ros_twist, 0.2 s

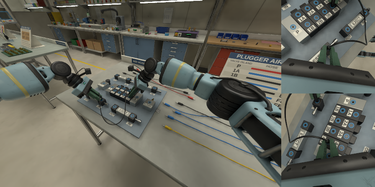R 633 51 61, -5 58 -82, 100 7 -1, 12. L 608 231 61, 4 -58 -81, -100 -6 0, 12. Base. Head -1 41. Camera 213 -1 427, 76 -1 -65, -1 -100 0

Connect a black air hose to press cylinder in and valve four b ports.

right_twist: {linear: {x: 0.000, y: 0.000, z: 0.000}, angular: {x: 0.00, y: 0.00, z: 0.00}}
right_gripper: {position: 0.023}
left_twist: {linear: {x: 0.000, y: 0.000, z: 0.000}, angular: {x: 0.00, y: 0.00, z: 0.00}}
left_gripper: {position: 0.023}
cmd_vel: {linear: {x: 0.000, y: 0.000}, angular: {z: 0.00}}
head: {pan: 0.00, tilt: 0.00}
